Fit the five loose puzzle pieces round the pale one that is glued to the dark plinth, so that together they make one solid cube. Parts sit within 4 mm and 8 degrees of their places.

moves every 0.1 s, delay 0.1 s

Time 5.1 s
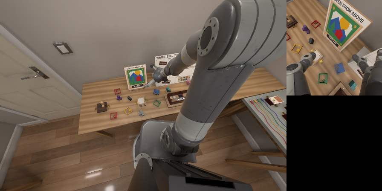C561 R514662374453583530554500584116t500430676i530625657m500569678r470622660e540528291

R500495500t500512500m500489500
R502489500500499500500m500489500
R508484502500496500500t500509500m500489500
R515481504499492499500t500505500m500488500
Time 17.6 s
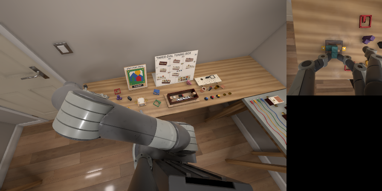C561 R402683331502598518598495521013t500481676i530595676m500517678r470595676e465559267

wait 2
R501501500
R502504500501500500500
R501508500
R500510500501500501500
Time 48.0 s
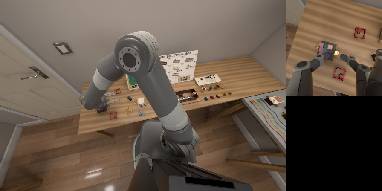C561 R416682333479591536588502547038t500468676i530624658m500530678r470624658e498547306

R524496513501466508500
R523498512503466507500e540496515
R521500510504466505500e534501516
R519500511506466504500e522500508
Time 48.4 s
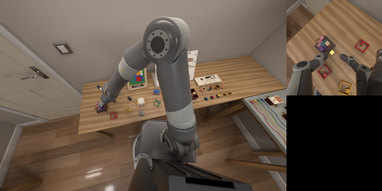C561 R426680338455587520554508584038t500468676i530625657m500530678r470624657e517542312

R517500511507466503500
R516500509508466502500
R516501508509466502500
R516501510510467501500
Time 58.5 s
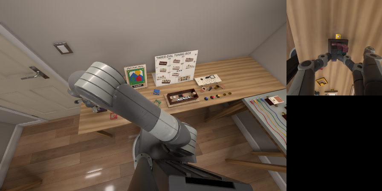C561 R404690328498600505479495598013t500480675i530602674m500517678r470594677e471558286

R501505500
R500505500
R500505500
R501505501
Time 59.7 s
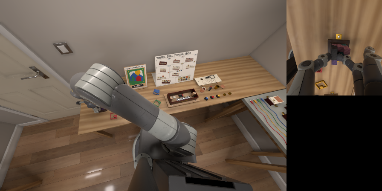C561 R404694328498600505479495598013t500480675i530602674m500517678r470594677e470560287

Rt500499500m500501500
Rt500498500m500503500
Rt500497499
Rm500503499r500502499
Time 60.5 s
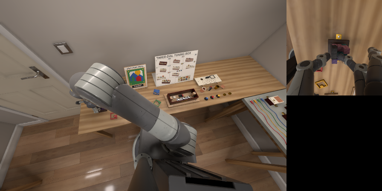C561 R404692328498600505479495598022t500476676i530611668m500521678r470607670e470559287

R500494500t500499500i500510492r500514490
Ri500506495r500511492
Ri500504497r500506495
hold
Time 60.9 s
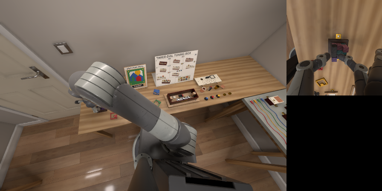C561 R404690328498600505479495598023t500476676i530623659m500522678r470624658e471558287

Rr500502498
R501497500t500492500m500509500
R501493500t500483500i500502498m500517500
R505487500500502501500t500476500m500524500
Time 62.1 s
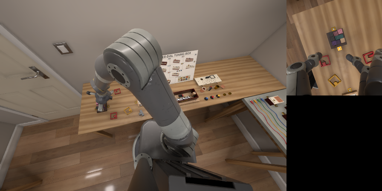C561 R422680329471596500518505598076t500450676i530623659m500548678r470622659e494541291

R527500502495525510500
R528500502495528508500
R528500500495531507500
R529500499496533505500
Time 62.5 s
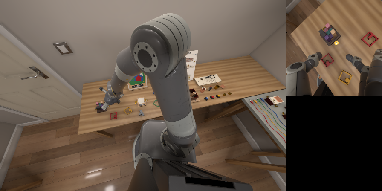C561 R432680330460591507550516585076t500449676i530623659m500548678r470622659e508536296

R530500499497534502500
R528500497498534501500
R527501496499534500500
R529501496500534498500
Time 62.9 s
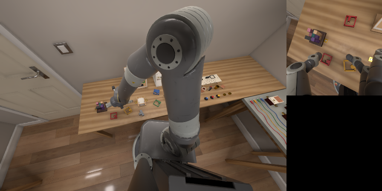C561 R447680329464590525588523543076t500449676i530623659m500548678r470622659e516532294

R529500495500533497500
R528500494500532496500
R530501495501532495500
R533502493501533494500
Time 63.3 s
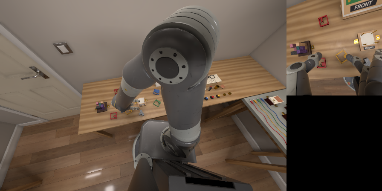C561 R460680328485591539598519494076t500449676i530623659m500548678r470622659e514530285

R534502491500533493500
R535504491500532491500
R535507491500530491500
R533510492500527491500
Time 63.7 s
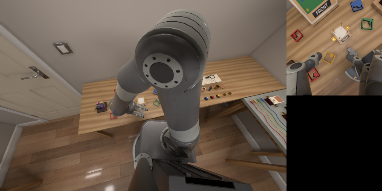C561 R475681324511591540587511452076t500449676i530623659m500548678r470622659e511530283

R529512493500524491500
R523515493500522491500
R518518495500519492500
R514520497501515494500
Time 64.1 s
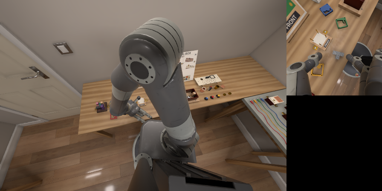C561 R490687320538588529560500420076t500449676i530623659m500548678r470622659e503535289

R511521497501511496500
R506521498500508498500e482518517
R503520499500505499500e485516515
R502514500
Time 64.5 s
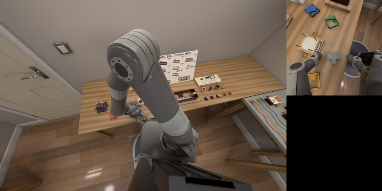C561 R495696319547585523547498412076t500449676i530623659m500548678r470622659e494543296

R501508500
hold
R500501500
hold
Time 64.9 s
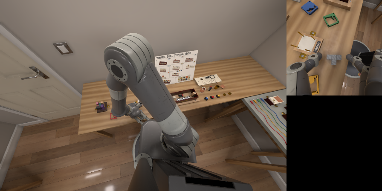C561 R495700319548585523546498411076t500449676i530623659m500548678r470622659e490546299

R500500500
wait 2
R500504500
R500509499500500499500
R500513499
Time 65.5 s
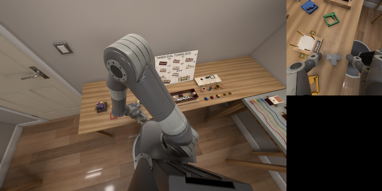C561 R495701319548585523546498411076t500449676i530623659m500548678r470622659e490547299

R499515499
R500512499
R500508500
R500504500
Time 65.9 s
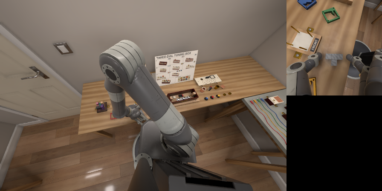C561 R495707318549584523546497411076t500449676i530623659m500548678r470622659e485552301

hold
hold
Rt500504500i500502498m500496500r500502498
Rt500512500m500488500
Rm500488500
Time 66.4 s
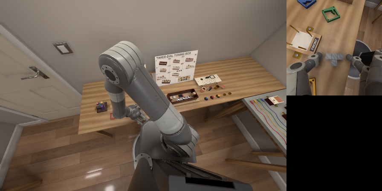C561 R495707318548585523546498411073t500451676i530622659m500547678r470622660e484553301

Rt500512500m500489500r500503497
Rt500503499i500502498m500496499r500503497
Rt500506499i500499500m500491498r500500499
Rt500509498i500496504m500485497r500496503
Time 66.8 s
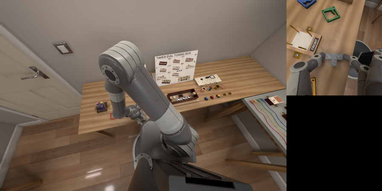C561 R495707318548585523546498411054t500460676i530621660m500537678r470620661e484553301

Rt500510498i500493505m500485497r500494505
R500499500t500511498i500493505m500485497r500495504
R500495500i500492506r500496503
R500489500i500492505r500496502
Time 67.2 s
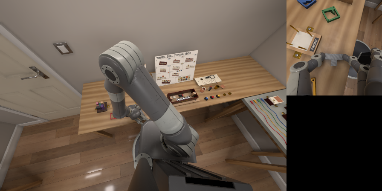C561 R495707318548585523546497411051t500461676i530613667m500535678r470612667e484553301

R500482500500499500500i500493504r500497502
R498476501500497500500
R493474503500491500500i500495503r500495503
R488474504499485500500i500494503r500496502
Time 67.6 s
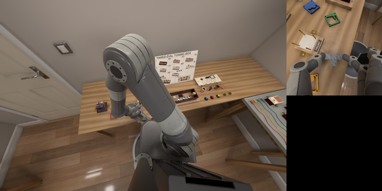C561 R494698319547585525550498413051t500461676i530605672m500535678r470609670e490547298

R482475506499479499500
R477476507499475500500i500496502r500496502
R473477508498470500500i500496502r500495503
R470477509498467500500
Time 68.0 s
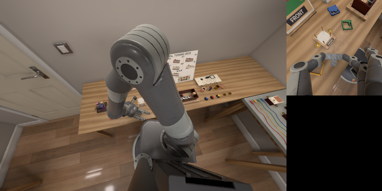C561 R486688321538585536573496432051t500461676i530599675m500535678r470604672e498538291

R466479509499466501500
R463482510499466501500
R461486511498466501500
R461489513498466502500
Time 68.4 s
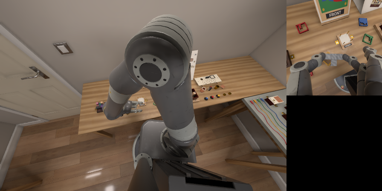C561 R471679326515586548597495478051t500461676i530596676m500536678r470600675e506533286

R462492515499465502500
R464494516500465502500
R467497518500465502500
R469499520499465502500
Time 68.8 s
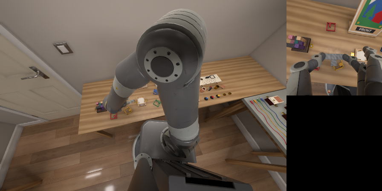C561 R451675333485587547593496537051t500461676i530596676m500536678r470600675e512531287

R472500520499465502500
R475500520500465502500
R479500518501465502500
R480499517500466502500
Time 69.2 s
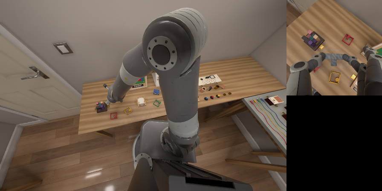C561 R439675341462587532560496580051t500461676i530596676m500536678r470600675e514533294

R480499514500466501500
R479499510500465500500e496512520
R480500506500465500500e493514520
R481500504500466500500e492516522
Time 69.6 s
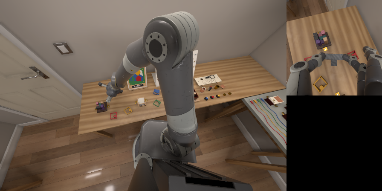C561 R429675346451587509510495599051t500461676i530596676m500536678r470600675e515537303

R481500501499466500500e491518523
R481501498499466500500e488521524
R481501496499466500500e486523523
R482500494499465500500e483525522
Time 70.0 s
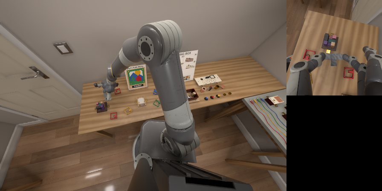C561 R422675345452587486464495593051t500461676i530596676m500536678r470600675e510545313

R483500492498465499500
R483501491498466499500
R484502491498466500500
R485502490498466500500
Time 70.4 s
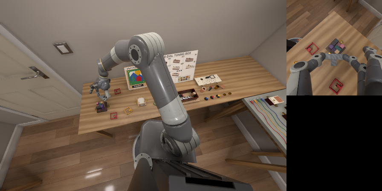C561 R414675342468587462421497561051t500461676i530596676m500536678r470600675e502557322

R487503490498468500500
R488504490498471500500
R489505491499474500500
R490507493499477500500
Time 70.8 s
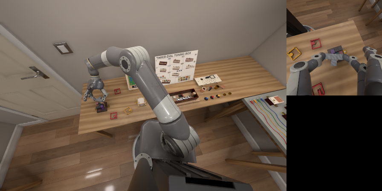C561 R409676337490585449401498516051t500461676i530596676m500536678r470600675e490572326

R489510494499481500500
R489513496500485500500
R490516497500490500500
R492518499500494500500
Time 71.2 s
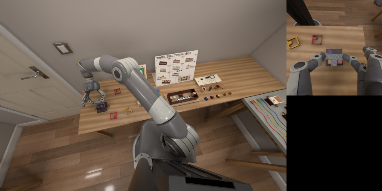C561 R404681335506585447401498485051t500461676i530596676m500536678r470600675e480584325

R496515500
R499510500
hold
hold
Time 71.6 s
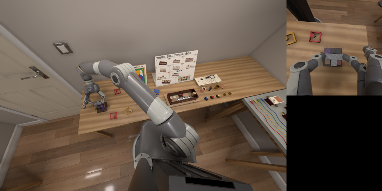C561 R402687334509585448402498480051t500461676i530596676m500536678r470600675e475592325

R500500500
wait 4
R501500500
R501502500
R501503500
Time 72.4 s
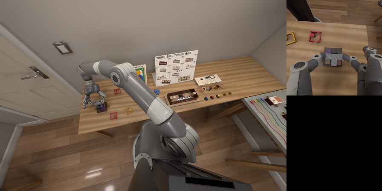C561 R402688335509585448402498480051t500461676i530596676m500536678r470600675e476591325

R501504500
R501505500
R501505500
R500505500
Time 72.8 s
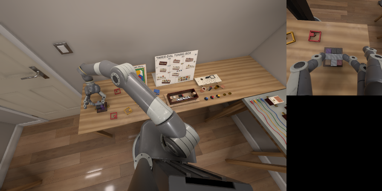C561 R403690334509585448402498480051t500461676i530596676m500536678r470600675e476592326

R500504500
R500504500
R501505500
R501505500
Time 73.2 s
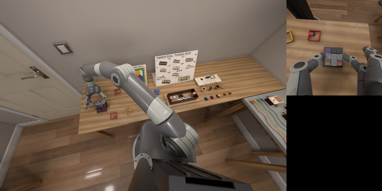C561 R402692334509585448402498480051t500461676i530596676m500536678r470600675e475594326

R501505500
R500504500
R500504500
hold
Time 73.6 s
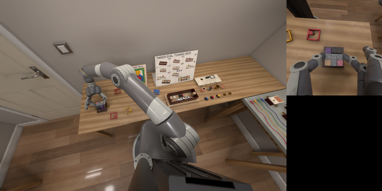C561 R403694334509585448402498480051t500461676i530596676m500536678r470600675e475595326

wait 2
R500500500t500508499i500499500m500488498
Rt500503499m500496499
Rt500499500i500501500m500501500
Rt500498500i500501500m500502500
Rt500497500m500503500
Rt500496500m500504500
R500495500t500488500i500514492m500512500r500512493
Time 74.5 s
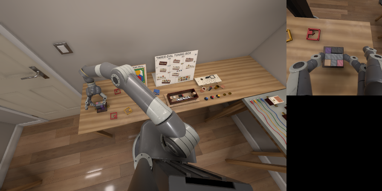C561 R403694334509585448402498480057t500458676i530596676m500539678r470600675e475595326

R500489500t500486500i500521487m500515500r500518488
R502482499i500520487r500517488
R504477498i500515489m500506500r500513490
R509471495i500509492r500509493
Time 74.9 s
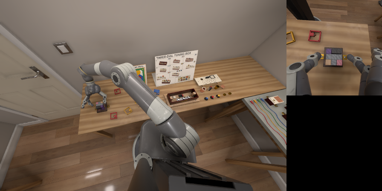C561 R403690334509585448402498480082t500447676i530614666m500552678r470615665e476592326

R514468492i500506495
R516472491r500502498
R515479492i500502498r500502498
R511487494r500503497
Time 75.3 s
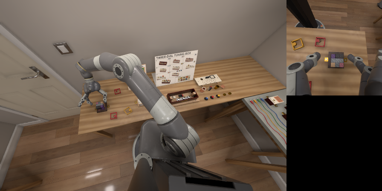C561 R409676331508585448402497480086t500444676i530624657m500553678r470622659e482579325

R507492497
hold
R501499499i500501500
hold
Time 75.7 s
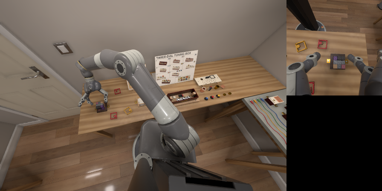C561 R411673330508585448402498480086t500444676i530624657m500553678r470622659e485574324

hold
R500500500
hold
hold
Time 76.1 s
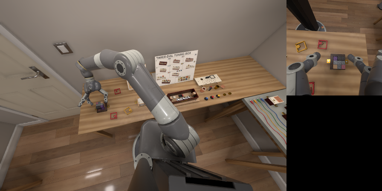C561 R411673330509585448402498480086t500444676i530625657m500553678r470622659e485574324

hold
hold
hold
hold
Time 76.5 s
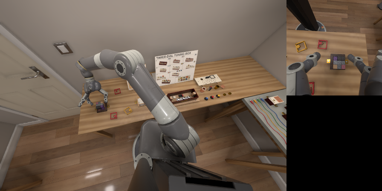C561 R411673330509585448402498480086t500444676i530625657m500553678r470622659e485574324

hold
hold
hold
hold
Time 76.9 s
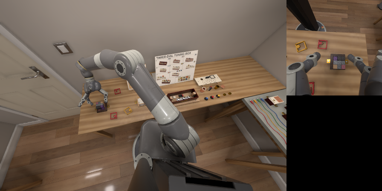C561 R411673330509585448402498480086t500444676i530625657m500553678r470622659e485574324

done
